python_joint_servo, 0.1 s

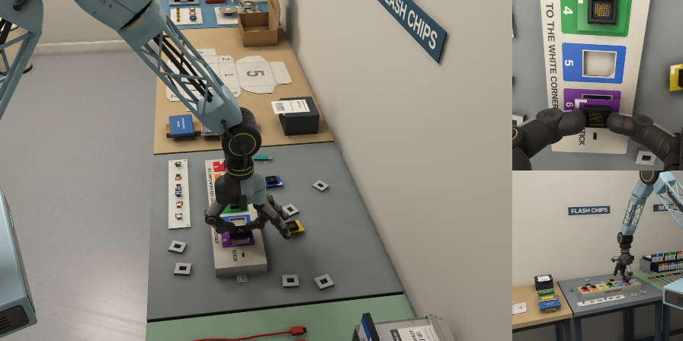R joints -11 32 -18 117 17 33 2, 637 -40 67, 1 0 -100, 93 -37 0, 22, tips 0 -25 158, 30 111 168, 0 20 160, -30 106 171. Torso joints 512. Camera 258 -768 899, 39 68 -62, 87 -49 1
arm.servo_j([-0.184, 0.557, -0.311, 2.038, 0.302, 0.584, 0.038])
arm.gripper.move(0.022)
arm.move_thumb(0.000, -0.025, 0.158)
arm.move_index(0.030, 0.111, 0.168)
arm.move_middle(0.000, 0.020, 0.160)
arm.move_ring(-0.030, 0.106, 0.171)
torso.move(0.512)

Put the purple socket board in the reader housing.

arm.servo_j([-0.167, 0.565, -0.297, 2.034, 0.314, 0.584, 0.024])
arm.gripper.move(0.007)
arm.move_thumb(0.000, -0.022, 0.156)
arm.move_index(0.030, 0.113, 0.167)
arm.move_middle(0.000, 0.016, 0.158)
arm.move_ring(-0.030, 0.105, 0.171)
